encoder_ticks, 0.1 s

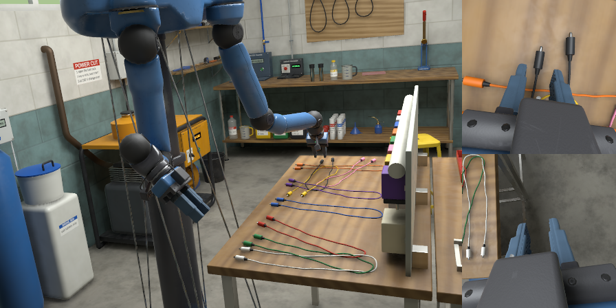R joints 52 -9 129 40 -99 -56, 392 -388 252, 65 20 -73, 30 -95 0, 28. L joints 77 15 69 -16 -58 34, 149 756 54, -14 48 -86, 96 27 0, 34. Torso joints 841. Base. Camera 1105 -1162 681, -59 76 -27, 80 59 -10
2644,1945,3512,2507,922,1414,28,2924,2224,2832,1861,1383,2435,34,841,0,0,2048

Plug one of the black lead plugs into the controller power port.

2645,1945,3511,2507,922,1413,28,2936,2260,2730,1857,1451,2438,34,841,0,0,2048
